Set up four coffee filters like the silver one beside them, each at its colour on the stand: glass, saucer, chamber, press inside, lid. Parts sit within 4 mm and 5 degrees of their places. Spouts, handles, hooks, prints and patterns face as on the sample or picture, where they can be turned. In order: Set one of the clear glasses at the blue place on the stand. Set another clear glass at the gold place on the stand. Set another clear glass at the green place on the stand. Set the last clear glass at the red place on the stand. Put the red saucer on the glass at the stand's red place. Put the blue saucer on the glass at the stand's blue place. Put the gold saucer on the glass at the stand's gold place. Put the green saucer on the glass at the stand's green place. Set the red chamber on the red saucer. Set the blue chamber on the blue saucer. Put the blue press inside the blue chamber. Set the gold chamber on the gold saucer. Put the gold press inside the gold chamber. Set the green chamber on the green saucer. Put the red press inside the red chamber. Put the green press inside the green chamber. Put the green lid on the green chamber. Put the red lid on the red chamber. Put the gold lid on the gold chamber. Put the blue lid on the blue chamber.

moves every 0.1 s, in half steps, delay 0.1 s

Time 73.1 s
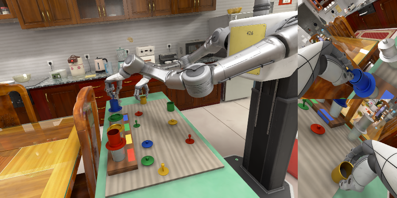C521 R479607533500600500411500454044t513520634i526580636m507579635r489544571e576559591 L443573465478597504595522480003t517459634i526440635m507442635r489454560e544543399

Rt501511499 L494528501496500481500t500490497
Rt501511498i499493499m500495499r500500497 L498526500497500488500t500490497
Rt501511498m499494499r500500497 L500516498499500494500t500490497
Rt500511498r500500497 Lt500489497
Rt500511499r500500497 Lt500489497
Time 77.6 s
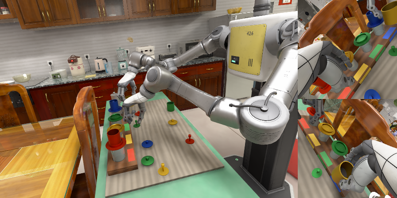C521 R463579462500600500422500437042t514521634i526579635m507578635r489547560e533556545 L477586406490600502597510477025t515470634i525429635m507429635r489456571e572560342

R477484387498490502500t498511498 L556528407
R477484389498490502500t497511498 L555528409
R479488391498492502500t497511498 L555528411
R479492391500492502500t497511498 L555528413500502500500
R478496397500494502500t497511498 L550528419
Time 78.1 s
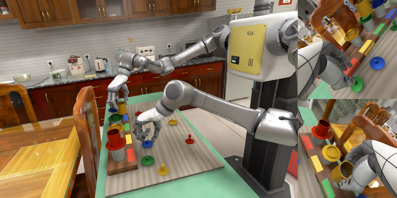C521 R457575432500600500428501430042t514521634i526579635m507578635r489547560e524549519 L491594381491600502597509476025t515470634i525429635m507429635r489456571e593559325

R481502412498494502500t497511498 L543526432
R486508436498496502500t497511498 L531522449
R492514463t497511498 L521518470
R495514485t497511498 L512510485
R500508498t497511498m501495498
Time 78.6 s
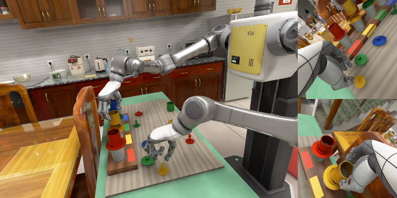C521 R452577411500600501432501427042t514521634i526579635m507578635r489547560e523543498 L501600365491600503596510475025t515470634i525429635m507429635r489456571e609557316

Rt497511498 L502498500
Rt497511498
R502498502t497511498
Rt497511498
Rt497511498
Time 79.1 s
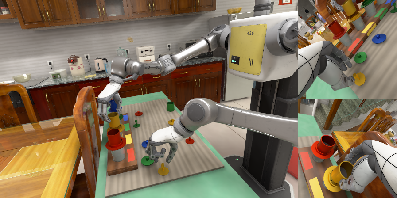C521 R452578410500600500432500427042t514521634i526579635m508578635r489547560e523544497 L502601364491600502596509475025t515470634i525429635m507429635r489456571e609557316

Rt497511498 L499498506
Rt497511498
Rt497511498
Rt497511498
Rt497511498
Rt497511498m499495499 L502498502t500498500i500501500m500501500
R502502504t498511498 L502508502t501495500i500505500m500505500
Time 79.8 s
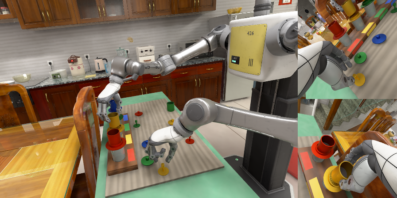C521 R452578410500600500432500427042t514521634i526579635m508578635r489547560e523544497 L501601364491600502596509475025t515470634i525429635m507429635r489456571e609557316

R502506504t498511498 L502520502t501495500
R502512504t498511498 L502528502t501496500i500505500m500505500
R502516502t498511499 L502528504t501496500i500505500m500505500
R502516502t498511499 L504520502i500505500m500505500
R502514502t498511498 L502512502t501496500i500505500m500505500
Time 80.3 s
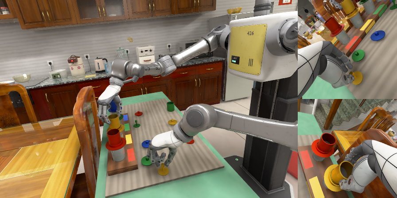C521 R452581410500600500432500427042t514521634i526579635m507578635r489547560e524545497 L501607365491600502596509475012t516464634i525435635m507435635r489456571e610560318

R502510502t498511498i499494499 L502504502t501496500i500505500m500505500
R502506502t498511498 Lt500501500i500501500m500505500
R502502502t498511498 Lt500499500i500502500m500501500
Rt498511498 L502500502t500495499i499503499m500501499r500500499
Rt498511498 Lt501490497i499505498m500502498r500500497
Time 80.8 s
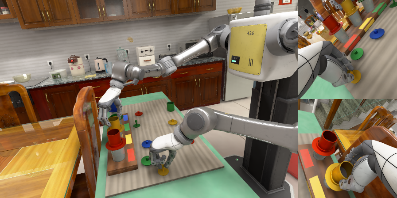C521 R452583410500600500432500427042t514521634i526579635m507578635r489547560e524546496 L501608364491600502596509475006t516462635i526440636m507441636r489456571e610561318

Rt498511498 Lt501491497
Rt498511498 Lt501491497m500503498r500500497
Rt498511498 Lt501492497i499505498r500500497
Rt498508499i499495499m500496499 Lt501492497m499504498r500500497
Rt499503500i500498500m500499500 L502490502t501492497r500500497
Rt500499500i500501500m500501500 L502480502t501491498r500499497
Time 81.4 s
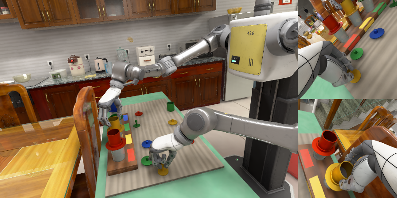C521 R452583410500600500432500427042t514520634i526579635m507578635r489547560e524546496 L501609364491600502596509475003t517460634i526440635m507441635r489456566e610561318

L500464502t501491498m500503499r500499497
R502498504i500501500m500501500 L498452504t501491497i499506498r500499497
R502486504t500499500i500501500m500501500 L493440509500502502500t501491497
R504470504500498500500t500497500i500503500m500503500 L486434517t500491497i498506498r500499498
R509452509500496500500t499493500i500507500m500508500r500499503 L477432526500502502500t500491497m500504498e460472502
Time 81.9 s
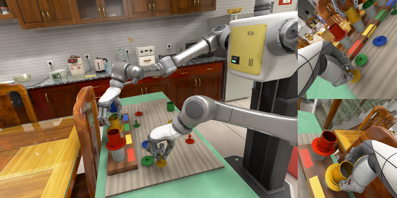C521 R451582410500600500432500427046t513518634i526581635m507580635r489547560e524546497 L500598365490599502596510474003t517460634i526440635m506441635r489455561e608557316

R514442518500494500500t499491500i500510500m500511500r500497506 L468434535502502504500t500491497r500498499e451476509
R529448533500492500500i500509500m500509500r500497507 L462440542502502504500t500490497i499507498
R545462549500488500500m500505500r500498507 L457446546502502504500t500490497
R560478566500484500500t500499500e500518584 L453452550502502504500t500490497
R570492579500480498500r500500503 L451456551501502506500t500490497
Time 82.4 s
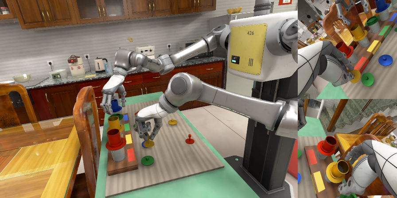C521 R459570418499600500437499422067t512509634i526592635m507592635r489543569e522544506 L490582375487599504595513473003t517460634i526440636m507442635r489453560e596551319

R576508584500478498500 L451460551501502506500t500490497
R576514584500476498500r500500501 L451464551501502506500t500490497
R574522582500476496500 L448468553501502506500t500490497
R574526582500474496500 L446468553t500490497
R574528582500474496500 L446470553501500506500t500490497m500503499
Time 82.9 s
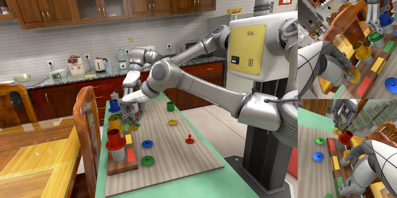C521 R478573439499600500455499411067t512509634i526592635m507592635r489543571e527552532 L476573388483598506594518471003t517460634i526440636m507442635r489453560e581550328

R574530582500474498500 L448472555501502506500t500490497
R574532582500474498500 L448476555501502506500t500490497
R574532580500474498500 L448478553t500490496i498507497
R572534580500474496500 L451482549499500506500t500490496
R572534580500474498500 L457488544t500490496
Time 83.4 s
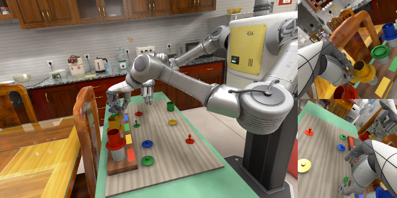C521 R496582460499600499477499403067t512509634i526592635m507592635r489543571e539558556 L461567402480598507593521470003t517460634i526440636m507441635r489453560e566548341

R575534578502476498500 L466498535502502504500t500490497
R575534578502476498500 L475506526t500490497
R573536578500478496500 L487510513t500490497
R569536573500480498500 L495512506t500490497
R562534565500484498500 L500508500t500490497
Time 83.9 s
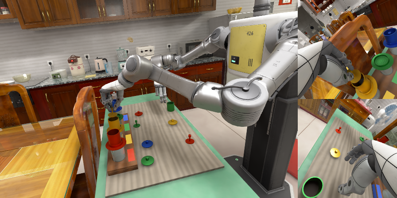C521 R515591480499600499497499400067t512509634i526592635m507592635r489543571e556557578 L454568410478597507592523470003t517460634i526440635m507442635r489453560e559548350

R551530553500488498500 L502502500500500502500t500490497
R536526538500492498500 L502498498t500490497
R524518523 Lt500490497
R511510509502498498500 Lt500490497
Lt500490497
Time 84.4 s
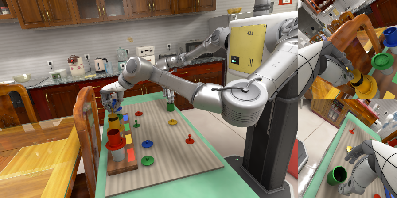C521 R525598491500600499506499400067t512509634i526592635m507592635r489543571e568554589 L453569410477597507592524470003t517460634i526440635m507442635r489453560e559548351

Lt500490497
Lt500490497
Lt500490497
Lt500490497
L504498496t500490497
Lt500490497
Lt500490497
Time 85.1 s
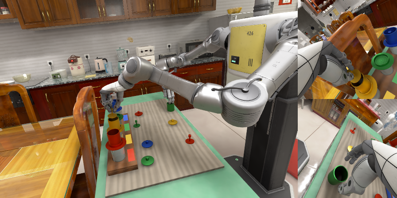C521 R525598491500600500506500400067t512509634i526592635m507592635r489543571e568554589 L453569410477597507592524470003t517460634i526440635m507442635r489453560e560548350

Lt500490497
Lt500490497
Lt500490497
R504506498t501503500i500496500m500497500 L502500498t500490497
R504520498t501507500i500493500m500493500 L498506496t500490497
R504532498t502510500i500490500m500490500 L498510496t500490497
R502536498t502511500i500489500m500489500 L500512498t500490497
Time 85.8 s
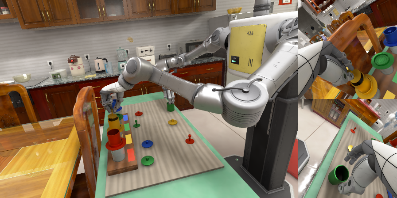C521 R525600491500600500506500400061t512512634i526589635m507589635r489543571e569555589 L453570409477597507592524470003t517460634i526440635m507442635r489453560e560549350

R502532496t502510500i500490500m500493500 L504510498t500490497
R502522498500500502500t500503500i500495500m500495500 L508508497t500490497
R504514500t499500500i499499500m500499500 L506510497498500496500t500490497
Rt500505499i499498499m500498499r500500499 L498514500495500485500t500490497
Rt501510498i499496499m500497499r500500497 L494520503494500479500t500490497
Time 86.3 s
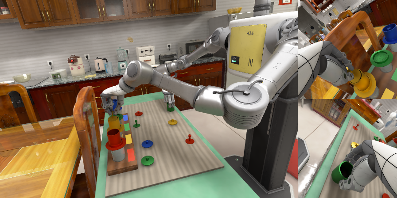C521 R525607491500600500506500400044t513519634i526580636m507579635r489543571e571559588 L454573409478597507592523469003t517460634i526440635m507442635r489453560e560550351

Rt501511498i499495499m500496499 L493528507494500481500t500490497
R502500498t501511498i499493499m500494499r500500497 L498528504495500487500t500490497e484488520
Rt500511499r500500497 L502516500t500490497e493492507
Rt500511499r500500497 L502504496t500490497e498498504
Rt500511498r500500497 Lt500490497
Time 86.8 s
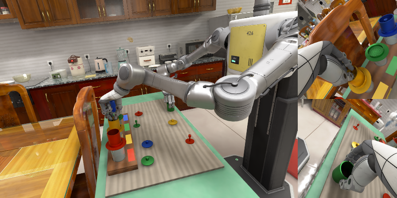C521 R525607491500600500506500400042t514521634i526579635m507578635r489544567e571559588 L453579410491600503595509469003t517460634i526440635m507442635r489453560e556546355

Rt500512498i499494499r500501497 Lt500490497
Rt500512498r500501497 Lt500490497
Rt500511498r500501497 Lt500490497
Rt500511498 Lt500495498i499503499m500502499
Rt500511498r500501498 Lt500500499i500501500m500501500
